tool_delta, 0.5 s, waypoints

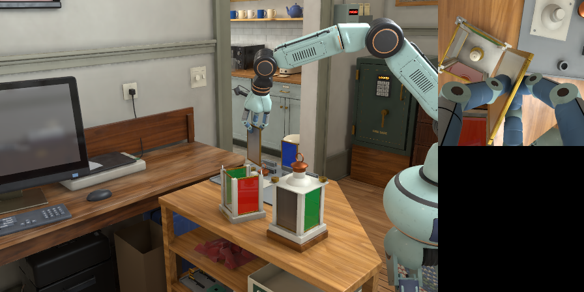R 110 384 1411, -13 94 32, 93 -1 38, 0, tips 0 -8 145, 6 5 144, -3 5 145. Base. Camera 693, -1 30 95, 100 3 0

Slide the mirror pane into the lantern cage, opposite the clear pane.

R493500514498498507557t500538466i461476450m539474445 B500500500
